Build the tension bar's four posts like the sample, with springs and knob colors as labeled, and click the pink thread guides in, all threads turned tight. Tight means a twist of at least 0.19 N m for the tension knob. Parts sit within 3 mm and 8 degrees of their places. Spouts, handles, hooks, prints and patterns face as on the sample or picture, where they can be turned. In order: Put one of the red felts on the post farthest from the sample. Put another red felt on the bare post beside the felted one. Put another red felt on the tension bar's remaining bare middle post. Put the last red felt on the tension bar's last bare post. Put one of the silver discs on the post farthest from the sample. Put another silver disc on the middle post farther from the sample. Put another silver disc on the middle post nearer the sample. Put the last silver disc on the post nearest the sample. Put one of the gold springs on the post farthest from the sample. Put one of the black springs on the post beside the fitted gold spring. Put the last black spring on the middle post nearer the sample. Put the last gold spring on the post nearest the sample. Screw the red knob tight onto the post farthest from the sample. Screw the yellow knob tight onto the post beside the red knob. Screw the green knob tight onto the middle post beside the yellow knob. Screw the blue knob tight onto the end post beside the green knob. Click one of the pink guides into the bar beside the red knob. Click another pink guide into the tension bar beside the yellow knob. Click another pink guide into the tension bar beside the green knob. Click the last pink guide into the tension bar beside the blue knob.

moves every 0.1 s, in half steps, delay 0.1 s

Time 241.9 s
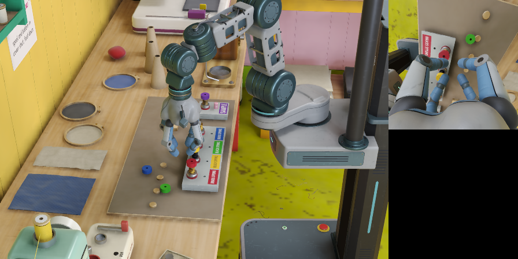C532 R488744613500600500412500547035t500473658i527500658m500527658r473500657e539665660

R469504457500394500500
R469506457497392501500
R474508463497392501500
R478510470498396499500
R484512478500410500500
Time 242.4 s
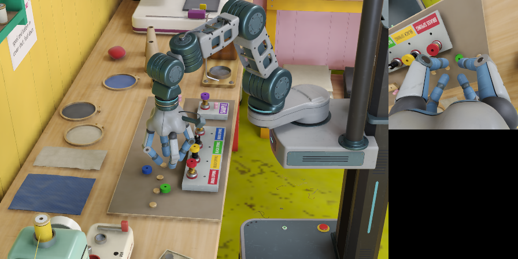C532 R480746603500600500412500453035t500473658i527500658m500527658r473500657e529671653

R490514486499430502500
R495508494499460502500
R498502499500486500500
R500500500
hold
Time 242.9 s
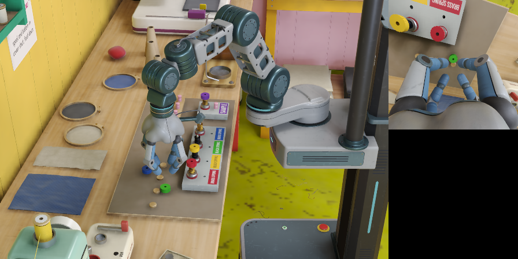C532 R478748600500600500439500421035t500473658i527500658m500527658r473500657e527672652

hold
R500526500
R500554500
R499570502
R499570502
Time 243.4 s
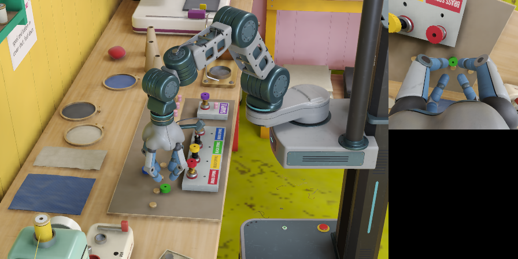C532 R478757600500600501439500421035t500473658i527500658m500527658r473500657e526673651

R499554502
R499534502t500505500i495500500m500494500r504500500
R500514500497498501500
Rt500506500i495500500m500494500r504500500
R500500500500498500500t500506500i495500500m500494500r504500500
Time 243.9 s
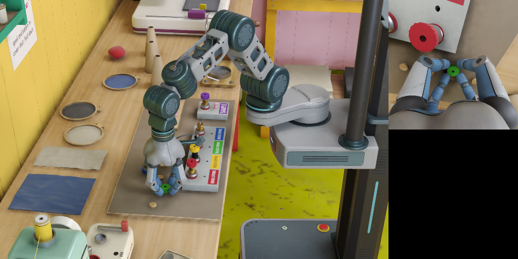C532 R478766600500600500439500420026t500477658i523500658m500522658r476500657e525675650

Rt500501500i495500500m500499500r504500501
Ri499500500r502500500
Rt500506497i493500497m500491496r506500497
Rt500511495i487500493m500484492r513500493
R499492502500486500500t500514493i481500490m500479489r518500490
